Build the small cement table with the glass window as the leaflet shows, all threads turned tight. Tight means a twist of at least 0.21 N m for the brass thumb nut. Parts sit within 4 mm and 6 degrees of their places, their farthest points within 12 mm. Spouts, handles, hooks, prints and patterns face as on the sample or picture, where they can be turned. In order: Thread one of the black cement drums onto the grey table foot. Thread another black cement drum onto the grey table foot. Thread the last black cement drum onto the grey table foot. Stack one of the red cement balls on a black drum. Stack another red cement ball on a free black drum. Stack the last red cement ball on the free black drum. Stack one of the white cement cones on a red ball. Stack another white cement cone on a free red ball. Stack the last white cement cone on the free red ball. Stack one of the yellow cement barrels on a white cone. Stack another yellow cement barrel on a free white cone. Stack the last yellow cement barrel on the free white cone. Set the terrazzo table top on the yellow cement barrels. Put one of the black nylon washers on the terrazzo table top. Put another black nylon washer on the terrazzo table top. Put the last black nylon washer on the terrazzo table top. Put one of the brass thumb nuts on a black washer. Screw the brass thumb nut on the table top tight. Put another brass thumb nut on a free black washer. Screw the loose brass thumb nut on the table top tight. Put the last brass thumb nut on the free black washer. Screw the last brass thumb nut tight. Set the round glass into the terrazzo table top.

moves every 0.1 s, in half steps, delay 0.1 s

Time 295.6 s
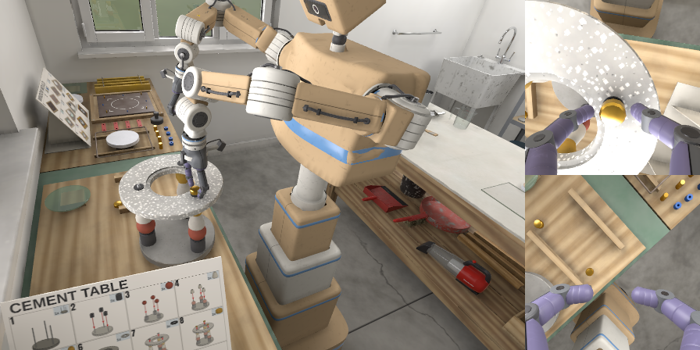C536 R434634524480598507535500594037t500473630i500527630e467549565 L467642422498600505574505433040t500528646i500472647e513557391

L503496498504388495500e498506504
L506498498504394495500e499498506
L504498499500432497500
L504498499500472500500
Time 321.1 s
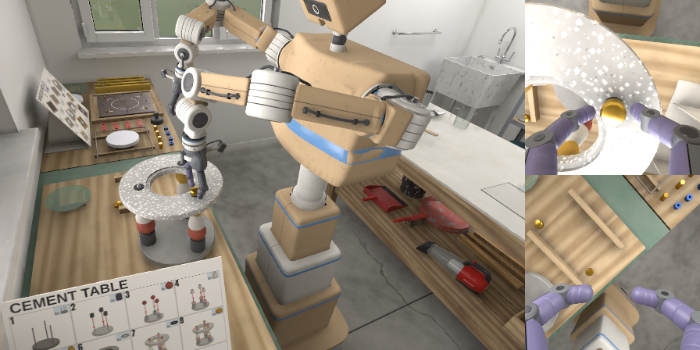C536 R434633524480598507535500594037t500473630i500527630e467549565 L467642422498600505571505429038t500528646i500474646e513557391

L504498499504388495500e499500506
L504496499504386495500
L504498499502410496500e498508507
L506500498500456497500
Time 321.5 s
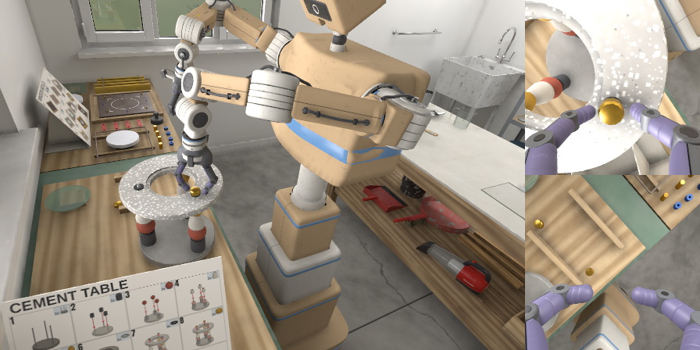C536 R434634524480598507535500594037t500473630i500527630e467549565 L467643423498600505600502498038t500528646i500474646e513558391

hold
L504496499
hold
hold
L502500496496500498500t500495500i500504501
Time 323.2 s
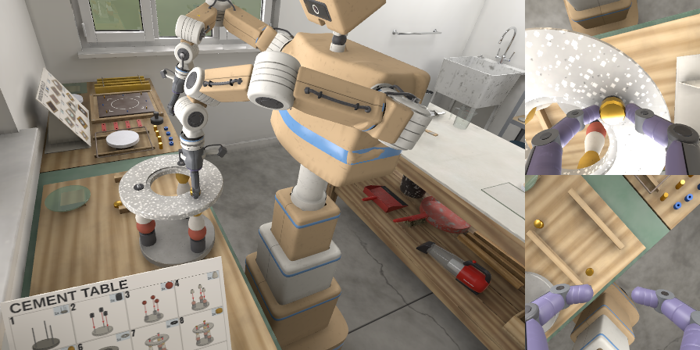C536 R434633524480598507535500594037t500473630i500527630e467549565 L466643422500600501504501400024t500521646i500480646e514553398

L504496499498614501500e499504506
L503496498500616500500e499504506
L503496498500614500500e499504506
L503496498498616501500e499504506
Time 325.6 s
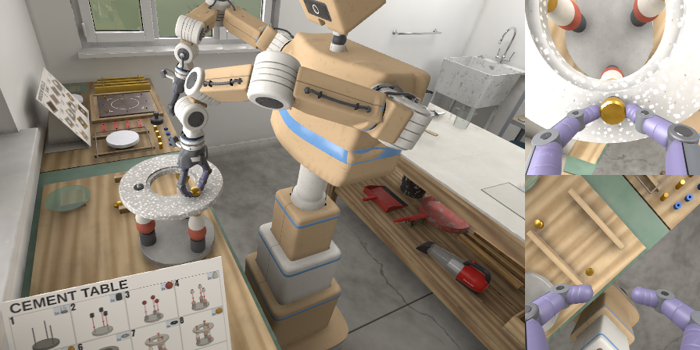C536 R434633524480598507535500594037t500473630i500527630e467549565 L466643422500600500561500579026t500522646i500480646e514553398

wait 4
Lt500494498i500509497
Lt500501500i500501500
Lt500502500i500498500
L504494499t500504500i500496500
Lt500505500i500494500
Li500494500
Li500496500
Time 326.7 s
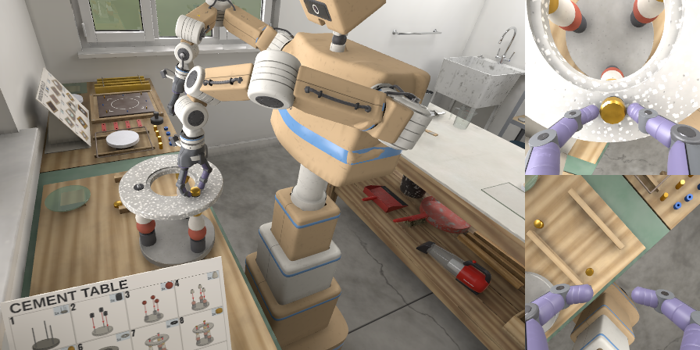C536 R434633524480598507535500594037t500473630i500527630e467549565 L466643422499600500561500579035t500527646i500475646e514552398

hold
hold
L504496499
L504494499500476500500
L504494499500436500500
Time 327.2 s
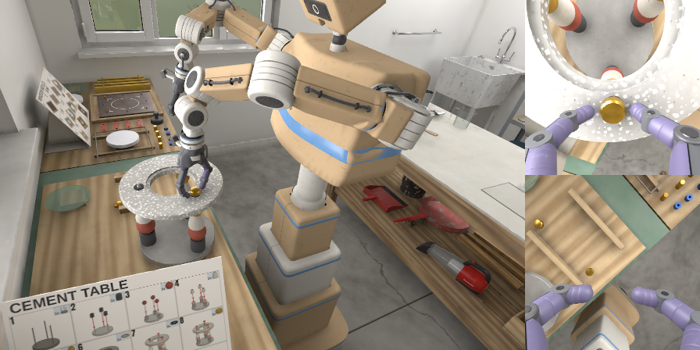C536 R434633524480598507535500594037t500473630i500527630e467549565 L466643422500600500560500580039t500528646i500473646e514552398

L506498498500404500500
L506498498500394500500
L506498498500394500500
L504498499502392499500e498512507
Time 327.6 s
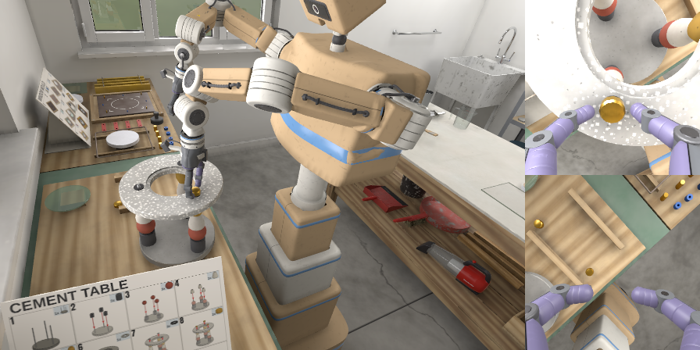C536 R434633524480598507535500594037t500473630i500527630e467549565 L466642422499600500487500599039t500528646i500473646e513556396

L504498499502394499500
L504496499500394500500e499502508
L506498498500394500500e499500508
L506498498500394500500e500496507
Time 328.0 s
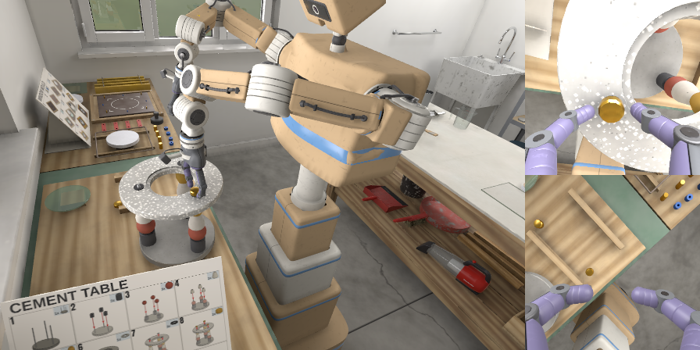C536 R434633524480598507535500594037t500473630i500527630e467549565 L466642422500600500427499569039t500528646i500473646e513557397

L506498498500392500500
L503496498500392500500e499504508
L504498499502394499500e499504506
L506498498502392499500e499502508
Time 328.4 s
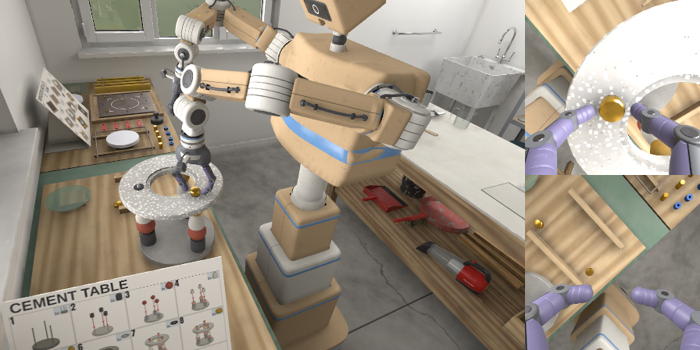C536 R434633524480598507535500594037t500473630i500527630e467549565 L466642422500600500400500498039t500528646i500473646e513557397

L506498498500392500500e499502506
L504496499500394500500e499504508
L504498499500394500500e500500507
L506498498500394500500e500498507
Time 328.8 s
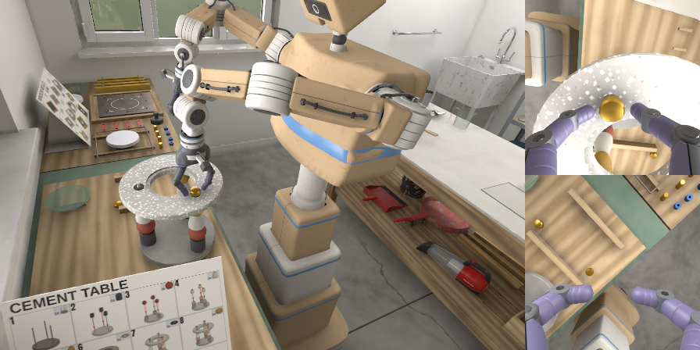C536 R434634524480598507535500594037t500473630i500527630e467549565 L466642422500600500431500428039t500528646i500473646e513557397

L506496498500392500500e499502506
L504496499502392499500e499504506
L504498499502394499500
L503498498500392500500e499504506
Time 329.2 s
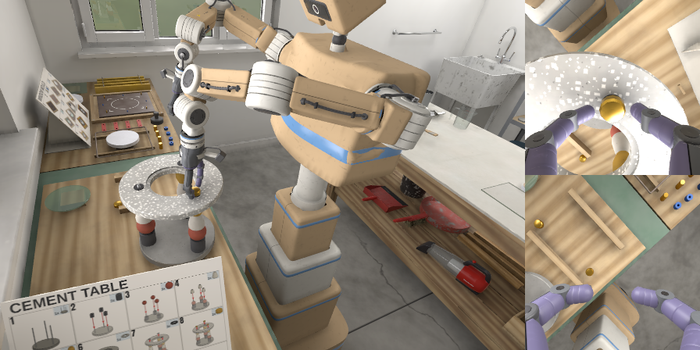C536 R434634524480598507535500594037t500473630i500527630e467549565 L466642422500600500502500400039t500528646i500473646e513557397

L506498498500394500500e499500506
L506498498500394500500e499502506
L506498498500394500500e499504506
L504498499500392500500e501500504
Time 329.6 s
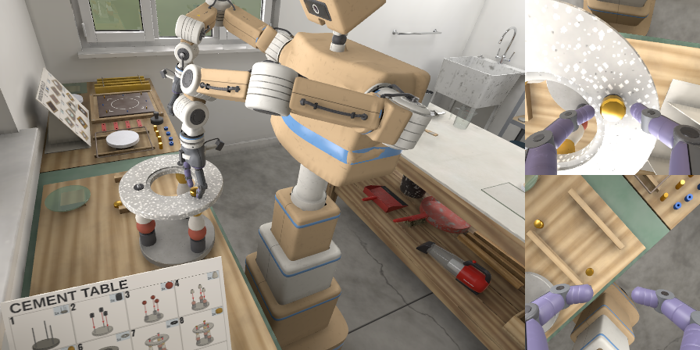C536 R434634524480598507535500594037t500473630i500527630e467549565 L466642422500600500578500437039t500528646i500473646e513557397

L504498499500392500500e500498507
L504498499500392500500
L504496499501416502500
L506498498503458500500
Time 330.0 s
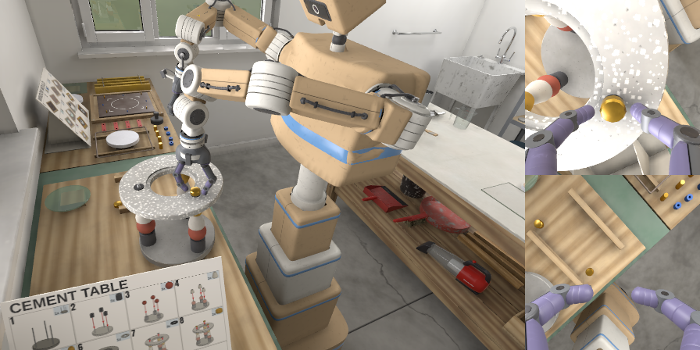C536 R434633524480598507535500594037t500473630i500527630e467549565 L466642422500600500600500500039t500528646i500473646e513558397

L505498496500490500500
hold
L504498499500500500500
hold
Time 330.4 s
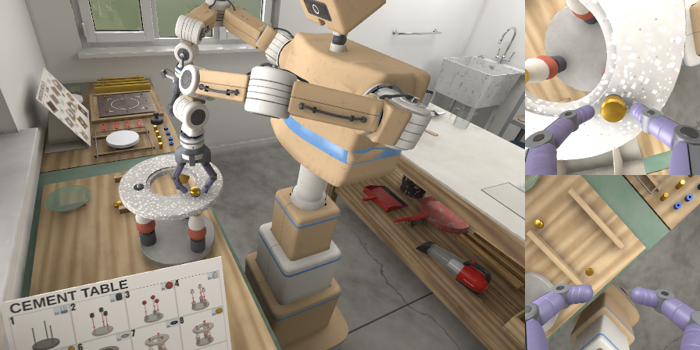C536 R434633524480598507535500594037t500473630i500527630e467549565 L466642422500600500600500510039t500528646i500473646e513558397

hold
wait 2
L507500500
hold
hold
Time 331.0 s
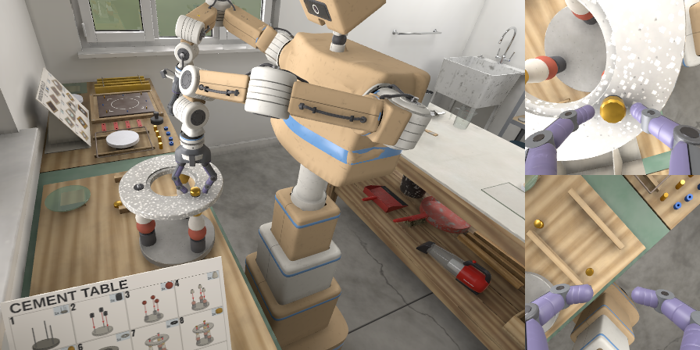C536 R434633524480598507535500594037t500473630i500527630e467549565 L467643422500600500600500510039t500528646i500473646e513558396

hold
L505500496t500489500i500511500
L505502496t500493498i500509498
Lt500497500i500503500
L504498499500508500500t500497499i500503499
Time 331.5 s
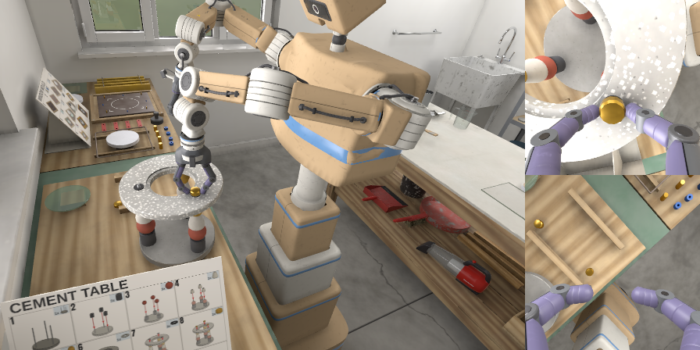C536 R434633524480598507535500594037t500473630i500527630e467549565 L467643422500600500600500510028t500522645i500478646e513559396

L504498499500544500500t500486496i500519494
L504498499500582500500t500476490i500533485
L504496499500600503500t500472487i500537480
L506496498500604503500e504474509
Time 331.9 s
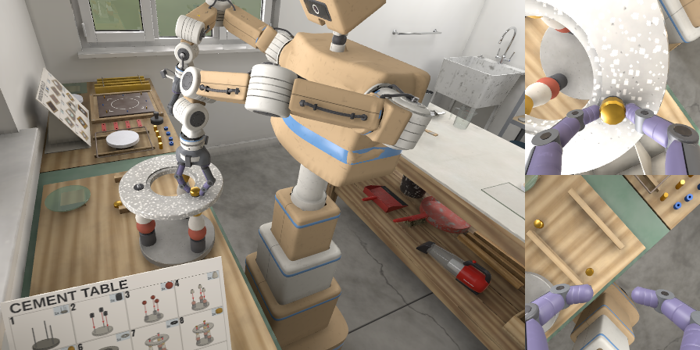C536 R434633524480598507535500594037t500473630i500527630e467549565 L466643422500600500592500461023t500520645i500481646e513557397

L506496498500604500500
L504496499500608500500i500536481
L504496499500606500500t500475488e500498507
L504496499500604500500
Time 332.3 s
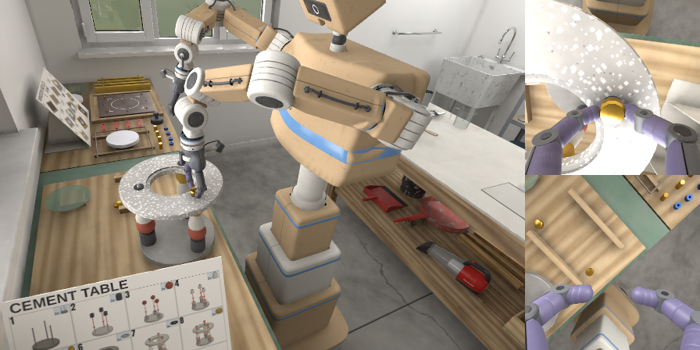C536 R434633524480598507535500594037t500473630i500527630e467549565 L467644422500600500539500408023t500520645i500480646e514552398

L504496499500606500500e500506503
L506496498500608503500i500535482
L506496498501608502500e498504504
L504496499498606501500e498506507
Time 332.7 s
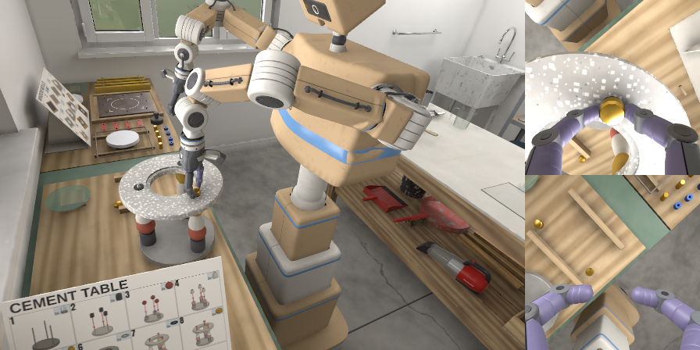C536 R434633524480598507535500594037t500473630i500527630e468549565 L466644422500600501455500411023t500520645i500480646e514552397

L504496499498606501500e498508507
L506496498500606500500e499504506
L506496498500608500500e499504506
L506496498498606501500e499502508
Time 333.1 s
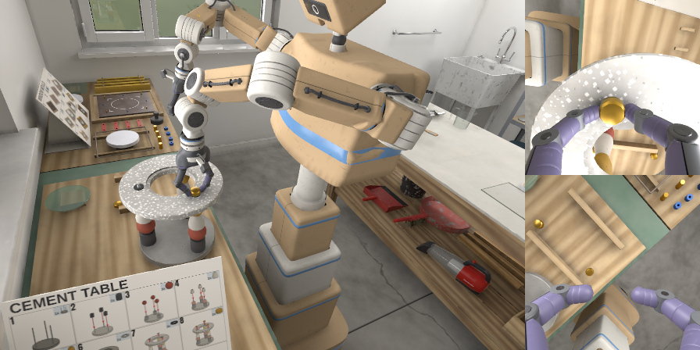C536 R434634524480598507535500594037t500473630i500527630e468549565 L466644422500600501409500458023t500520645i500480646e514553398

L506496498498608501500e499504506
L506496498500606500500e498508507
L505496496500606500500
L505496496500602503500e499500506
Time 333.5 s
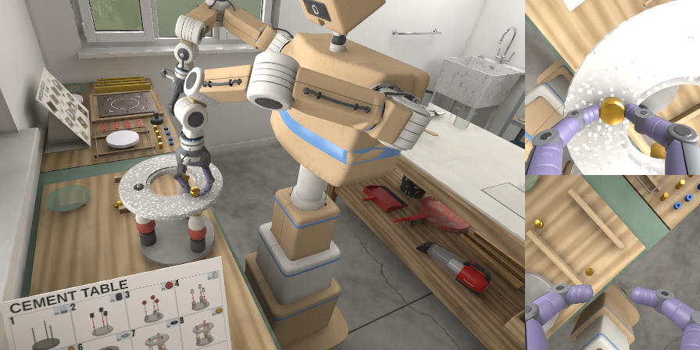C536 R434633524480598507535500594037t500473630i500527630e468549565 L466644422500600500406500535023t500520645i500480646e514552398

L506494498500582503500
L505496496500560500500e498506504
L505496496500548500500
L505494496500546500500e498508504
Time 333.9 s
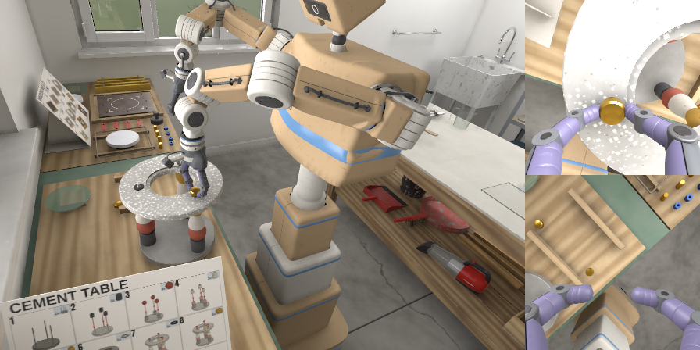C536 R434633524480598507535500594037t500473630i500527630e467549565 L467644422500600500434500575023t500520645i500480646e514552398

L505496496500546500500
L505496496500548500500
L506494498500548503500e498504504
L505496496501546502500
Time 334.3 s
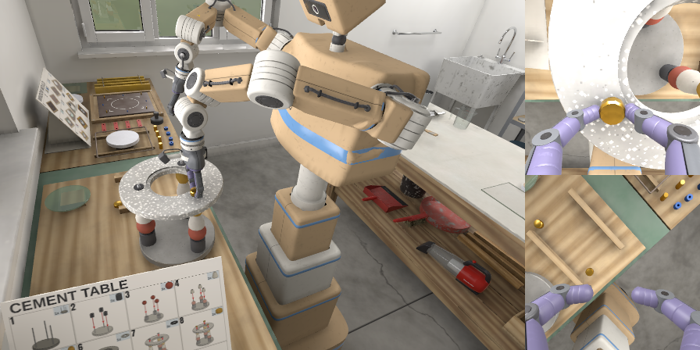C536 R434633524480598507535500594037t500473630i500527630e467549565 L467644422500600500462500593023t500520645i500480646e514553398

L505496496500546500500
L505494496500548500500e500498510
L503494498500548500500
L505496496500544500500e498508504
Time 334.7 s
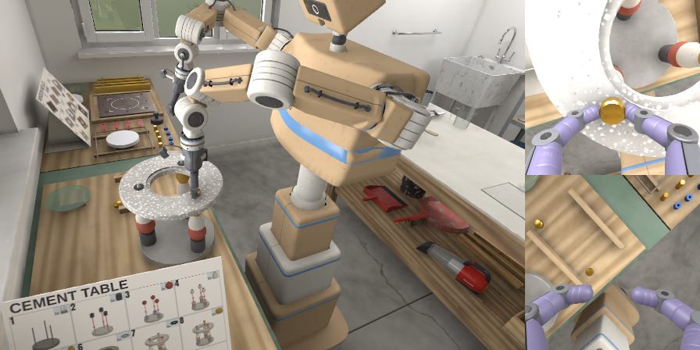C536 R434634524480598507535500594037t500473630i500527630e467549565 L467644422500600500498500600023t500520645i500480646e514552398

L505496496500530503500
hold
L503496498
hold
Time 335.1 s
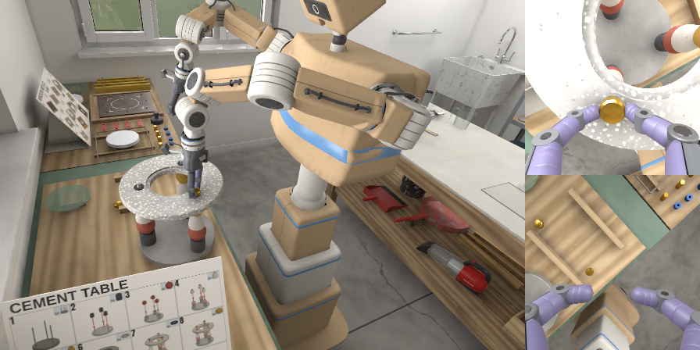C536 R434633524480598507535500594037t500473630i500527630e467549565 L467644422499600500507500600023t500520645i500480646e514553397

hold
hold
L503496498500516500500
L503496498500532500500
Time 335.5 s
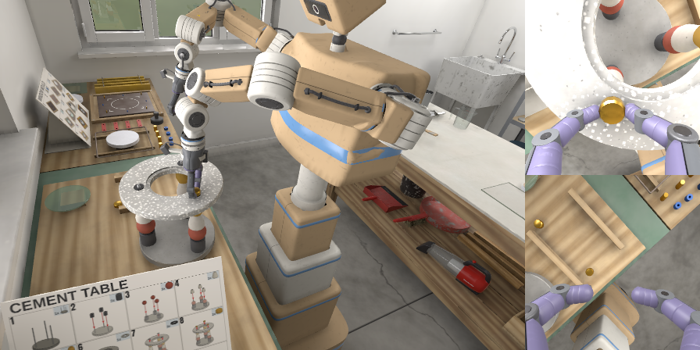C536 R434633524480598507535500594037t500473630i500527630e467549565 L467644422500600500511500599023t500520645i500480646e514553397

L503496498500538500500e499502508
L502494499500538500500
L502494499500538500500
L502496499500540503500e498506504
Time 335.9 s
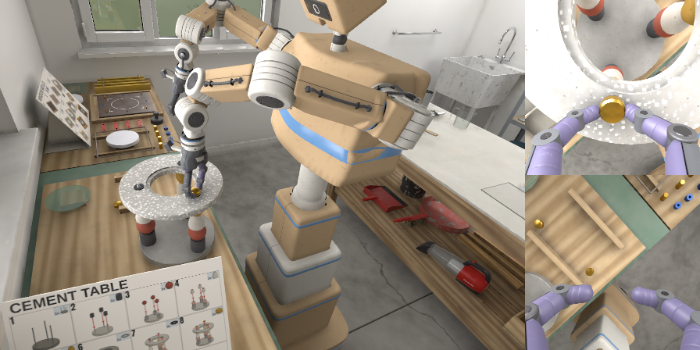C536 R434634524480598507535500594037t500473630i500527630e467549565 L467644422500600500538500593023t500520645i500480646e514552398

L503496498501540502500
L503494498500536500500
L503496498500524500500
hold
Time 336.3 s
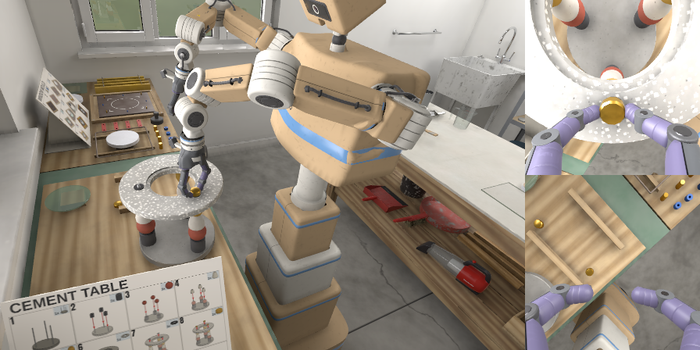C536 R434633524480598507535500594037t500473630i500527630e467549565 L466644422500600500558500581023t500520645i500480646e514552398

hold
hold
Lt500477490i500533484
Lt500488496i500517494
